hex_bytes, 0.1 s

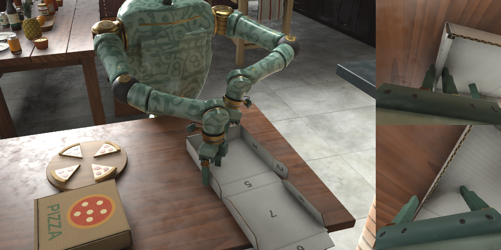R 56 701 845, -2 100 -5, 42 5 91, 96. L 95 686 1032, -30 94 -14, 35 -2 -94, 18. Base. Camera 718, -2 53 85, 100 3 0

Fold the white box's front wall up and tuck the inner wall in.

8008008008008008002368028067ED800800800FFF800800800
